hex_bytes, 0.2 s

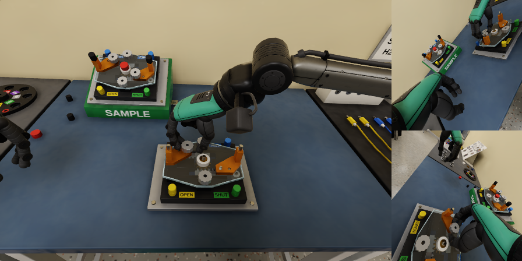R 3 303 276, -1 100 2, -94 -2 34, 30, tips 14 24 124, 24 70 126, 6 69 125, -10 41 61, -22 40 55. L -287 270 183, 0 100 0, -41 0 -91, 21, tips 15 -28 125, 24 -65 126, 6 -64 126, -10 -40 66, -22 -39 60. Base. Head -16 32. Camera 379, 4 69 73, 100 -6 0

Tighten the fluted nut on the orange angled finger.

7FA8017F97F281D50EB0C800800800800800800800800800801802813800800800800800800800800800C6F800800800800800800800800800800800800800800800800800800800800
